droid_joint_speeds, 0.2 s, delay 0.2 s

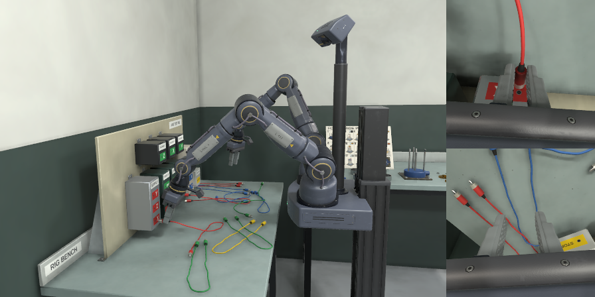R joints 6 23 -12 101 -25 41 23, 482 -364 162, 19 -9 -98, 42 91 0, 34. L joints 8 47 -7 81 -20 28 0, 623 308 79, 36 0 -93, 1 100 0, 14. Torso joints 516. Base. Camera 142 1599 574, 19 -97 -16, -98 -19 -2

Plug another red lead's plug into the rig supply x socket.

[0.00, 0.00, 0.00, -0.01, 0.00, 0.00, 0.00, 0.69, 0.01, 0.11, 0.03, -0.21, 0.02, 0.11, -0.03, 1.00, 0.000, 0.000, 0.000, 0.00]
